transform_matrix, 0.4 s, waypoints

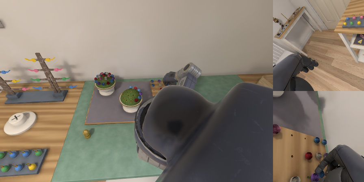R 212 -747 64, -4 -34 -94, 99 -13 0, 8, tips 15 29 124, 15 61 125, 7 44 72, -10 40 63, -21 40 57. L 422 442 294, 0 0 -100, -100 0 0, 96, tips 15 12 123, 21 -106 124, 4 -106 125, -13 -107 122, -28 -104 102. Base. Head -60 43. Camera 73 -72 638, 36 -63 -68, -87 -50 0
right matrix: 0.122 0.992 -0.043 0.212 0.932 -0.130 -0.339 -0.747 -0.342 0.001 -0.940 0.064; gripper: 0.008; thumb: 0.015 0.029 0.124; index: 0.015 0.061 0.125; middle: 0.007 0.044 0.072; ring: -0.010 0.040 0.063; little: -0.021 0.040 0.057
left matrix: -0.001 -1.000 -0.003 0.422 -1.000 0.001 -0.001 0.442 0.001 0.003 -1.000 0.294; gripper: 0.096; thumb: 0.015 0.012 0.123; index: 0.021 -0.106 0.124; middle: 0.004 -0.106 0.125; ring: -0.013 -0.107 0.122; little: -0.028 -0.104 0.102
base: 0.000 0.000 0.000
head: -1.051 0.751

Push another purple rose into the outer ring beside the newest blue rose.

right matrix: 0.091 0.987 -0.133 0.238 0.948 -0.127 -0.293 -0.732 -0.306 -0.100 -0.947 0.112; gripper: 0.005; thumb: 0.015 0.031 0.123; index: 0.015 0.060 0.125; ring: -0.010 0.041 0.062
left matrix: -0.001 -1.000 -0.003 0.422 -1.000 0.001 -0.003 0.442 0.003 0.003 -1.000 0.294
head: -1.048 0.751
